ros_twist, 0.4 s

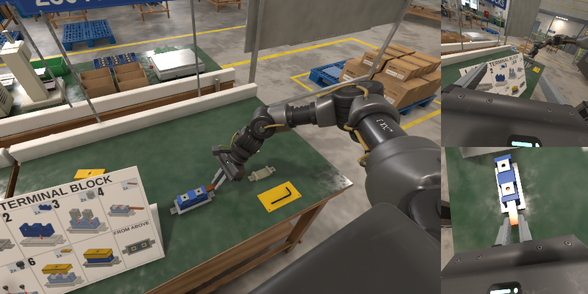R 503 -232 878, 2 57 -82, 100 -3 1, 16. L 408 409 1172, 43 -90 -10, -90 -44 4, 110. Head -29 46. Camera 121 -38 1510, 61 -33 -72, -48 -88 0

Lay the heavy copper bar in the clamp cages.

right_twist: {linear: {x: 0.001, y: 0.060, z: -0.001}, angular: {x: 0.00, y: 0.02, z: 0.00}}
right_gripper: {position: 0.008}
left_twist: {linear: {x: 0.000, y: 0.000, z: 0.000}, angular: {x: 0.00, y: 0.00, z: 0.00}}
left_gripper: {position: 0.110}
head: {pan: 0.00, tilt: 0.00}
